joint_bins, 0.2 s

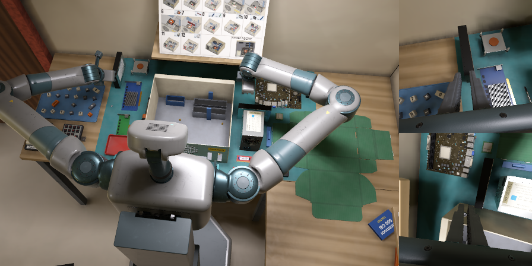R joints 101 50 -99 120 -97 81 -21, 581 -245 1058, 24 -1 -97, -97 -4 -24, 8. L joints 104 64 -122 119 -130 53 -108, 643 377 980, 57 0 -82, 0 -100 0, 18. Torso joints 763. Base. Camera -323 -166 2401, 45 6 -89, 11 -99 -1

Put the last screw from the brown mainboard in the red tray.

133 106 128 132 123 130 115 0 128 128 128 128 129 128 128 35 127 128 128 128
